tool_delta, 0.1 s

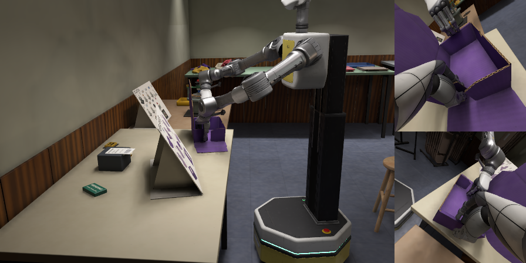R 53 513 2144, -1 100 5, -1 5 -100, 22, tips 15 29 134, 24 68 135, 6 67 131, -11 72 131. L 18 587 1905, -2 100 1, 29 1 -96, 0, tips 17 -40 133, 24 -53 135, 6 -53 133, -11 -52 131. Base. Camera 1385, -1 28 96, 100 3 0

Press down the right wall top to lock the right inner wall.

R499496520503502500514t499499500i502512503m501517509r500500500 L501503515499501499500t504468486i496518491m499506497r500504498 B500500500
